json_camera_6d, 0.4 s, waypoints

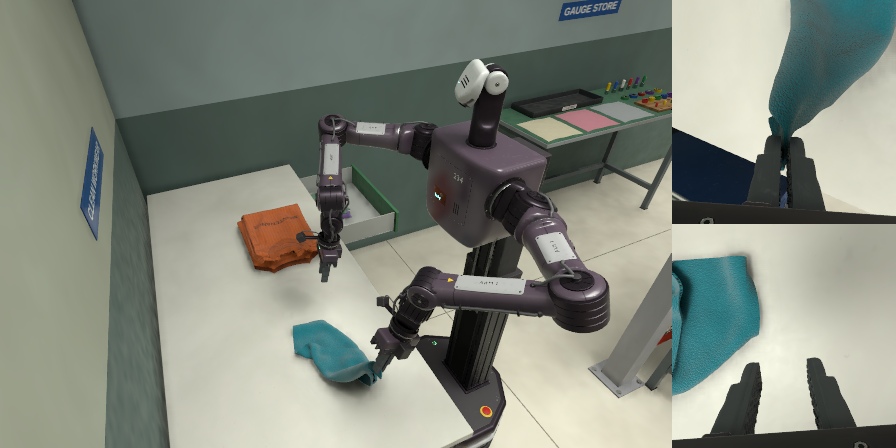R -41 164 1354, -13 83 54, -20 -56 81, 34. L 110 361 1051, -37 83 42, 81 6 58, 5. Base. Camera 1921, -3 -80 -60
{"right": {"position": [-0.041, 0.164, 1.354], "rotation": [-0.972, -0.002, -0.236, -0.195, -0.558, 0.807], "gripper": 0.034}, "left": {"position": [0.110, 0.361, 1.051], "rotation": [-0.457, -0.557, 0.694, 0.810, 0.062, 0.583], "gripper": 0.005}, "base": [0.000, 0.000, 0.000]}

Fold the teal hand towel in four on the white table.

{"right": {"position": [-0.041, 0.163, 1.354], "rotation": [-0.972, -0.002, -0.237, -0.195, -0.558, 0.807], "gripper": 0.034}, "left": {"position": [0.108, 0.351, 1.064], "rotation": [-0.456, -0.557, 0.694, 0.811, 0.059, 0.581], "gripper": 0.003}, "base": [0.004, 0.018, -0.004]}
